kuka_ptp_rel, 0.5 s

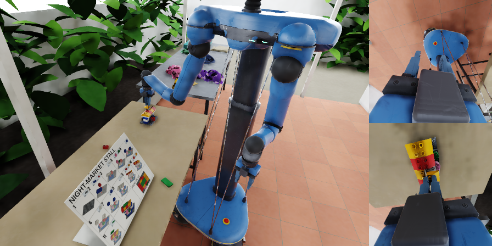R joints 94 16 90 0 -106 -117, 48 -665 130, 0 0 -100, 39 -92 0, 9. L joints 4 -27 136 0 -109 -4, 260 230 146, 0 0 -100, 0 -100 0, 50. Torso joints 715. Base. Camera 967 424 898, -65 -52 -55, -65 76 5

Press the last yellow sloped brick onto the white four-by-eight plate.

R: PTP_REL {A1 -0.20, A2 -1.41, A3 -1.38, A4 -0.11, A5 3.12, A6 0.17}
R: GRIP(0.0)
